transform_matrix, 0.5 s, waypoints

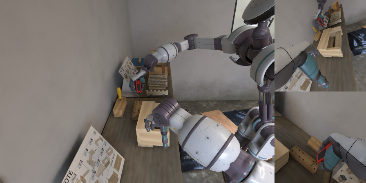R 733 -279 1019, 1 3 -100, 99 15 1, 35, tips 7 28 151, 30 79 154, 7 88 155. L 568 296 1083, 0 0 -100, -53 85 0, 115, tips 21 10 153, 30 -125 154, 6 -125 155. Base. Camera 536 945 1704, 14 -86 -49, -99 -11 -9
right matrix: -0.152 0.988 0.009 0.733 0.988 0.151 0.030 -0.279 0.029 0.013 -1.000 1.019; gripper: 0.035; thumb: 0.007 0.028 0.151; index: 0.030 0.079 0.154; middle: 0.007 0.088 0.155
left matrix: -0.847 -0.532 -0.002 0.568 -0.532 0.847 0.003 0.296 0.000 0.003 -1.000 1.083; gripper: 0.115; thumb: 0.021 0.010 0.153; index: 0.030 -0.125 0.154; middle: 0.006 -0.125 0.155
base: 0.000 0.000 0.000

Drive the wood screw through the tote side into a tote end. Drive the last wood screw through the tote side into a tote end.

right matrix: -0.152 0.988 0.011 0.733 0.988 0.152 0.013 -0.280 0.012 0.013 -1.000 1.014; gripper: 0.020; thumb: 0.017 0.068 0.139; index: 0.030 0.056 0.144; middle: 0.006 0.071 0.149
left matrix: -0.847 -0.532 -0.002 0.567 -0.532 0.847 0.002 0.296 0.000 0.003 -1.000 1.083; thumb: 0.021 0.009 0.153; index: 0.029 -0.126 0.155
